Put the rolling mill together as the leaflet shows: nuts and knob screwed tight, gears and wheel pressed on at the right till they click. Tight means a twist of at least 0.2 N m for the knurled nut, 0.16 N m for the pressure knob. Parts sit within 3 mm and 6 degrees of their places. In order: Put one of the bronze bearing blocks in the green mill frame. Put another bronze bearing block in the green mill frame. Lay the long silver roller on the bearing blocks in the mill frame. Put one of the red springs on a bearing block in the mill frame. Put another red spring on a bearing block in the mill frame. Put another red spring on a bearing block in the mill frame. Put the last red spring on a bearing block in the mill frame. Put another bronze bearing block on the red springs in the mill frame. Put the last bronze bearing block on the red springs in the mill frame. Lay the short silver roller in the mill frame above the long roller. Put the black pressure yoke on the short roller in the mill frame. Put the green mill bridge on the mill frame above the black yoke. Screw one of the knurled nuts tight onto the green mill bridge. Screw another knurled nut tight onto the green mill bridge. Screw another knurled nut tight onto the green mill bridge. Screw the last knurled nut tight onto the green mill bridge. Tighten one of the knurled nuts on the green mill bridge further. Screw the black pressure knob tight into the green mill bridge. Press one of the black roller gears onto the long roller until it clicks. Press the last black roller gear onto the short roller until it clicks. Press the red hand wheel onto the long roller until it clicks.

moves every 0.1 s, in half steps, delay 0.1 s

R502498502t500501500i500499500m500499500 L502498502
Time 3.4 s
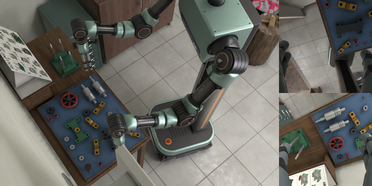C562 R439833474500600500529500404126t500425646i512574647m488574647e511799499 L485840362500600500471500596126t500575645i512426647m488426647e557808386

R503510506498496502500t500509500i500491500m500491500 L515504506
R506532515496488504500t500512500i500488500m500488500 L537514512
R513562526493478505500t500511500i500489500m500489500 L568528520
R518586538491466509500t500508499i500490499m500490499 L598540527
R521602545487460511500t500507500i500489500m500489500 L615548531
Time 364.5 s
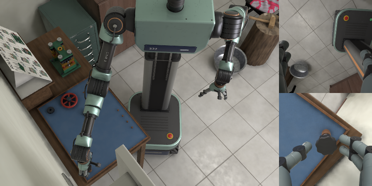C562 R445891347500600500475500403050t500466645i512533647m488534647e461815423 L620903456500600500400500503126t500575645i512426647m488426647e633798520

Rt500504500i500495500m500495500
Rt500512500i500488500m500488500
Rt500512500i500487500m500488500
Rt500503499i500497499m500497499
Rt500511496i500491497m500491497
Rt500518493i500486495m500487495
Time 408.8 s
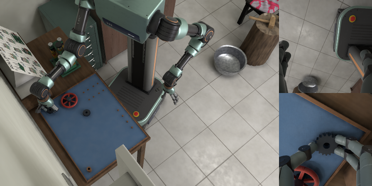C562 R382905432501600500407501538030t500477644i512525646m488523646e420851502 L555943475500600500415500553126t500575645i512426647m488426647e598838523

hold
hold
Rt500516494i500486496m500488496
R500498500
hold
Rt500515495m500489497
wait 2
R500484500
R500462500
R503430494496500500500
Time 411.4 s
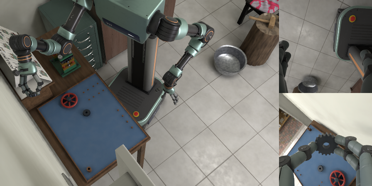C562 R385812417517568428407535511030t500476645i512524646m488523646e398836502 L555943475500600500415500553126t500575645i512426647m488426647e598838523

R484490607492486499500
R487526617506488501500
R493554614516490502500
R498570604524490503500
R503582597528490503500
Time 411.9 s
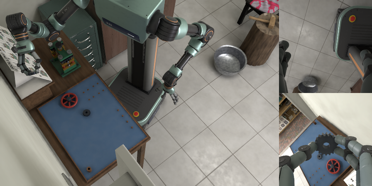C562 R382813442524567430406535501030t500476645i512524646m488523646e383839526 L555943475500600500415500553126t500575645i512426647m488426647e598838523

R508588593530490503500
R510590592530490501500
R511590584530490501500
R514596574528490501500
R513598562524490501500
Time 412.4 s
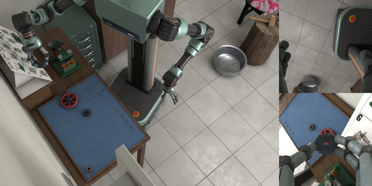C562 R384837467527583452405532502030t500476645i512524646m488523646e378840555 L555943475500600500415500553126t500575645i512426647m488426647e598838523

R509588541516494500500
R505566523508496501500
R503534508504498500500
R502510502
hold
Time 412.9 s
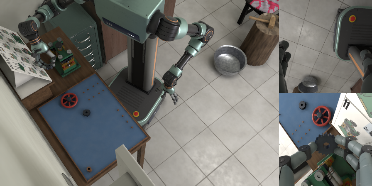C562 R386857477529589464405531501030t500476645i512524646m488523646e382843566 L555943475500600500415500553126t500575645i512426647m488426647e598838523

hold
hold
hold
R502496500
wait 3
B496498500
B485492500
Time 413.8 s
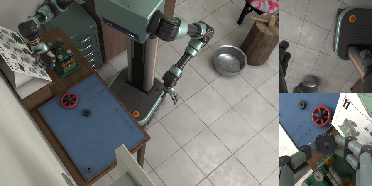C562 R386857477529589464405531501030t500476645i512524646m488523646e382843567 L555943475500600500415500553126t500575645i512426647m488426647e598838524

B472485499
B462480499
B460479499
B467483500
B482490500
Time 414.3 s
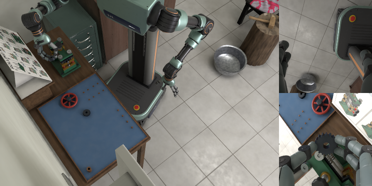C562 R387857494529589464405531501030t500476645i512524646m488523646e383843584 L556943492500600500415500553126t500575645i512426647m488426647e599838539

R500502482
hold
hold
hold
hold
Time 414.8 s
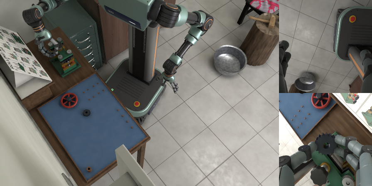C562 R387857497529589464405531501030t500476645i512524646m488523646e384844588 L556943495500600500415500553126t500575645i512426647m488426647e599838544

hold
hold
hold
hold
R500494502
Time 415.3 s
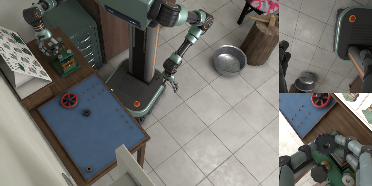C562 R387857499529589464405531501030t500476645i512524646m488523646e384843588 L556943496500600500415500553126t500575645i512426647m488426647e599838545

R495478507500496500500
R488464515502490502500
R466470530504474500500
R446488548504456496500
R436514563494444485500
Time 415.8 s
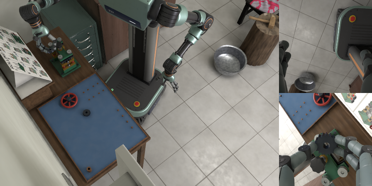C562 R384852502532589468405531492030t500476645i512524646m488523646e379838589 L556943496500600500415500553126t500575645i512426647m488426647e599838544

R438534569485438474500
R446548572470442464500
R460556568455452457500
R470562565440466457500
R481568564430484458500
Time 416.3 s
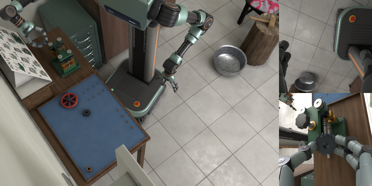C562 R369863521570566474435543437030t500476645i512524646m488523646e378830599 L556943496500600500415500553126t500575645i512426647m488426647e599838544

R488574567424500461500
R496580568421518469500
R504588567426534480500
R517594562437544487500
R529586546454542495500
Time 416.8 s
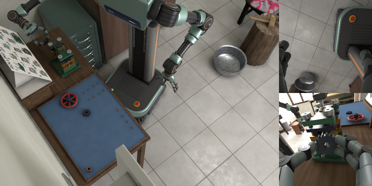C562 R367881537578517440437514423030t500476645i512524646m488523646e386838605 L556943496500600500415500553126t500575645i512426647m488426647e599838544

R534566518474528497500
R531542495488514499500
R517520488
hold
hold
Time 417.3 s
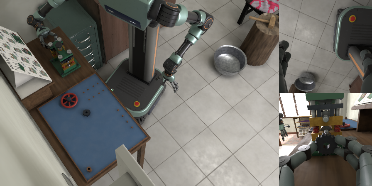C562 R373896541562498421421500438030t500476645i512524646m488523646e396848606 L556943496500600500415500553126t500575645i512426647m488426647e599838544

hold
R507498495500500500500
R509500489498500500500
R512500485
R512498485
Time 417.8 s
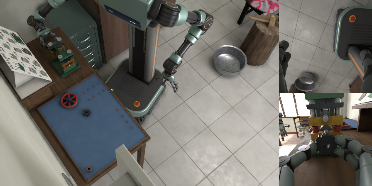C562 R374896540562498422422500438030t500476645i512524646m488523646e397849605 L556943496500600500415500553126t500575645i512426647m488426647e599838544

R514498485
R514498485
R516498482
R516498480
R516498480
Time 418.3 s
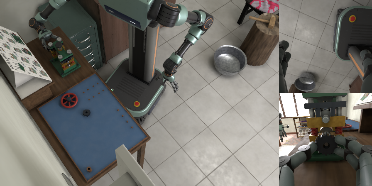C562 R377896535562498422422500438030t500476645i512524646m488523646e399849607 L556943496500600500415500553126t500575645i512426647m488426647e599838544

R514498483
R512498485
R512498485
R512498487
R509498489
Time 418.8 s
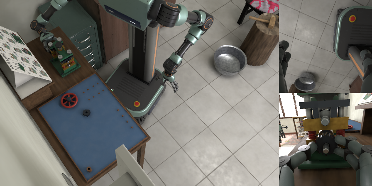C562 R381896531562498422422500438030t500476645i512524646m488523646e400850607 L556943496500600500415500553126t500575645i512426647m488426647e599838544

hold
hold
R507498493
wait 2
R500498500
R497498506
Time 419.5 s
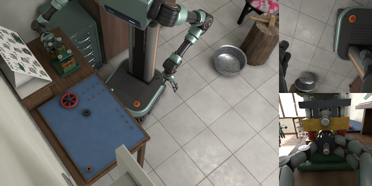C562 R381896531562498421421500438030t500476645i512524646m488523646e400850608 L556943496500600500415500553126t500575645i512426647m488426647e599838544

R497498506500500500500
R498498504
hold
hold
R500498500
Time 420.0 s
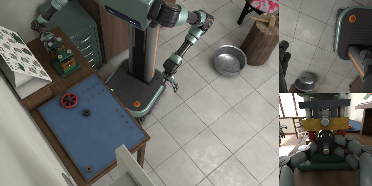C562 R380896531562497421421500438030t500476645i512524646m488523646e400850607 L556943496500600500415500553126t500575645i512426647m488426647e599838544

R502498498t500516495i500486496m500488496
R502498498t500505499i500495499m500496499
Rt500499500i500501500m500501500
Rt500498500i500502500m500502500
Rt500497500i500503500m500503500
Rt500496500i500504500m500504500
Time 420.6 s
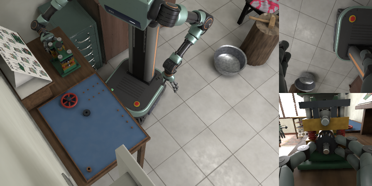C562 R380896531562497421421500438034t500474645i512526646m488524646e400850607 L556943496500600500415500553126t500575645i512426647m488426647e599838544

Rt500493500i500507500m500508500
Ri500505500m500506500
hold
hold
R500500502
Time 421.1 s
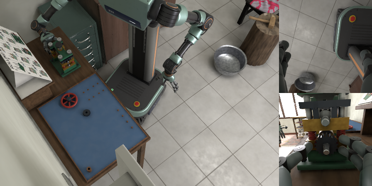C562 R381896531562497422421500438048t500467645i512532646m488532646e400850607 L556943496500600500415500553126t500575645i512426647m488426647e599838544

R490498513
R479498526t500498500i500502500m500502500
R465494542500500502500
R452486549500500504500
R437460543496498514500
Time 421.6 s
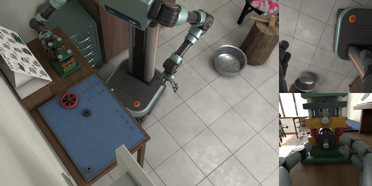C562 R376896536562498421421500438051t500466645i512533646m488533646e398849607 L556943496500600500415500553126t500575645i512426647m488426647e599838544

R428432530491496523500
R441408505491488529500
R460394477491480529500
R496398449495470528500
R526406428497462526500
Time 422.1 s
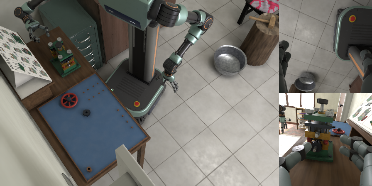C562 R361878541568506427429480432052t500465645i512534646m488534646e386836609 L556943496500600500415500553126t500575645i512426647m488426647e599838544

R551424419505460529500
R564436413510460533500
R565448407515464544500
R558456400518474554500
R532460395517492564500
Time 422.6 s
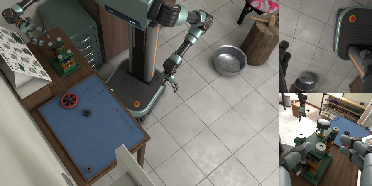C562 R374859520584534456466469411052t500465645i512534646m488534646e380832602 L556943496500600500415500553126t500575645i512426647m488426647e599838544

R506458392512508568500
R481458397507520565500
R468462410500528554500
R469480438498524538500
R478500465498518522500
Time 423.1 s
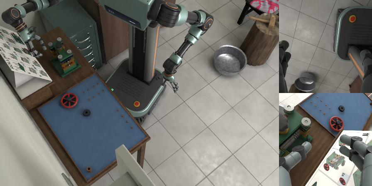C562 R372849491545578456477463410052t500465645i512534646m488534646e379839579 L556943496500600500415500553126t500575645i512426647m488426647e599838544

R489506487497510510500
hold
hold
hold
hold
